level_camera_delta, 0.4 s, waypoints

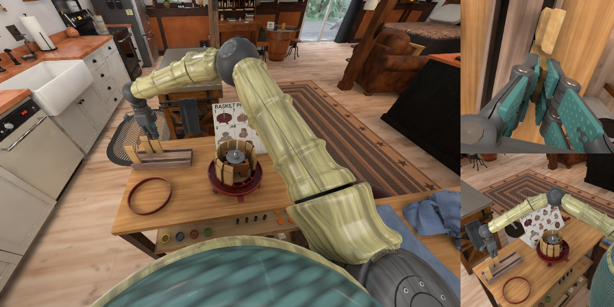R -400 544 649, -1 100 1, -8 -1 100, 8. Base. Camera 704, 0 72 69, 100 0 0

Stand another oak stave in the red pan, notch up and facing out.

R527421484500500500492 B500500500
